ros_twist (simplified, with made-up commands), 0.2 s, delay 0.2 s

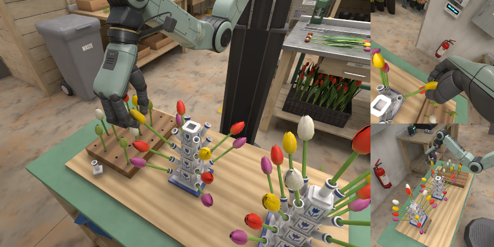R 724 -159 1122, -17 12 -98, 98 -12 -19, 23, tips 20 37 149, 30 78 150, 8 78 149, -14 50 71. Camera 1029 113 1431, -68 -32 -66, -41 91 -2

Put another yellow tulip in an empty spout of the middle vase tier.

twist: {linear: {x: -0.004, y: 0.002, z: -0.002}, angular: {x: 0.00, y: 0.00, z: 0.00}}
gripper: {position: 0.007}
thumb: {thumb_x: -0.002, thumb_y: 0.009, thumb_z: 0.001}
index: {index_x: 0.000, index_y: -0.008, index_z: 0.000}
middle: {middle_x: 0.000, middle_y: 0.000, middle_z: 0.000}
ring: {ring_x: 0.000, ring_y: 0.000, ring_z: 0.000}
